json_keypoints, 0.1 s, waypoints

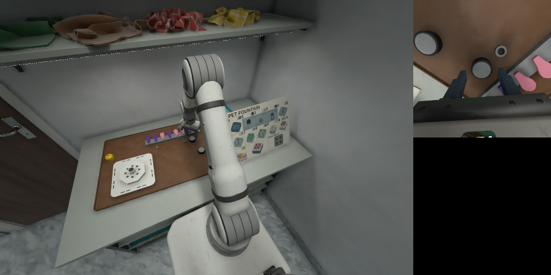R 594 -49 51, 0 0 -100, 74 67 0, 57. Base. Camera -4 117 707, 61 -28 -74, -41 -91 0
{"arm": {"points": [594.2, -49.2, 170.8, 565.8, -75.5, 50.8, 622.7, -23.5, 50.7]}, "base": [0.0, 0.0, 0.000]}

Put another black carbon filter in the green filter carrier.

{"arm": {"points": [594.0, -50.6, 152.1, 566.0, -77.2, 32.1, 622.5, -24.7, 32.1]}, "base": [-0.4, 0.0, 0.000]}
